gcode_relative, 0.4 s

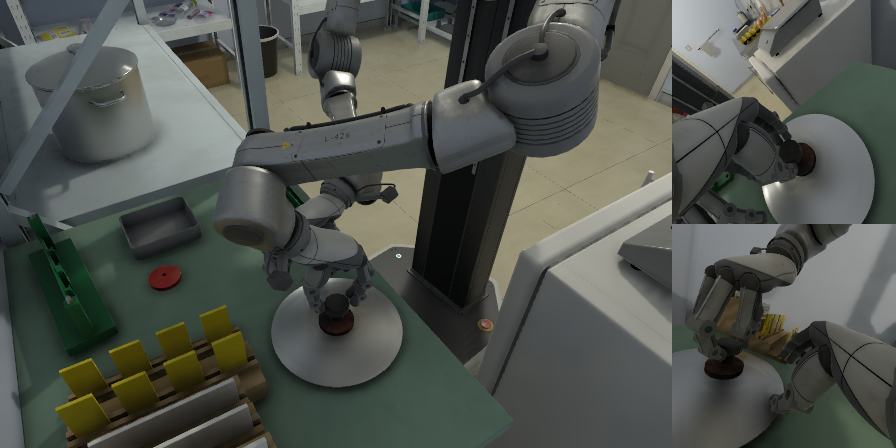R 558 160 886, 48 34 -81, 87 -7 48, 61, tips 12 13 134, 25 90 136, 6 89 135, -11 90 131. L 552 249 911, 0 0 -100, 97 -24 0, 37, tips 14 -22 134, 25 -75 135, 7 -76 135, -11 -44 71. Base. Camera 841 613 1476, -46 -59 -66, -78 62 0

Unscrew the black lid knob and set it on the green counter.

T1 G91 G1 X0.0 Y0.0 Z0.0 A0.0 B0.0 C0.0 S68.5
T2 G91 G1 X0.0 Y0.0 Z0.0 A0.0 B0.0 C1.5 S31.6
T2 M100 (index) 0.0 6.0 0.1
T2 M100 (middle) 0.0 5.1 0.0
